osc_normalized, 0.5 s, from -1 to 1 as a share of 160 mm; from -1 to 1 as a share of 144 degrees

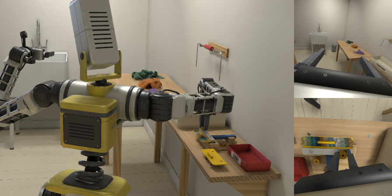R 546 -325 887, 0 0 -100, 74 67 0, 24. L 372 442 1212, 99 10 -7, 10 -99 -6, 110. Base. Camera -1228 -519 1495, 93 25 -26, 27 -96 4

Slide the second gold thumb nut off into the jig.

[-0.001, 0.001, 0.020, 0.000, -0.003, 0.355, 0.99, 0.000, 0.000, 0.000, 0.000, 0.000, 0.000, -1.00, 0.000, 0.000, 0.000]
